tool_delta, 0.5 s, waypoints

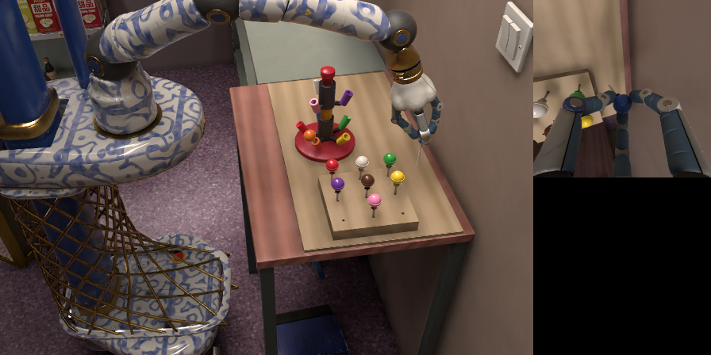R 301 770 939, 33 94 -5, 83 -31 -47, 22, tips 0 -19 146, 17 10 147, -15 9 146. Base. Camera 916, -3 69 73, 100 4 0

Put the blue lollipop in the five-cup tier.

R591424478502492469485t500506497i490495496m507496497 B500500500
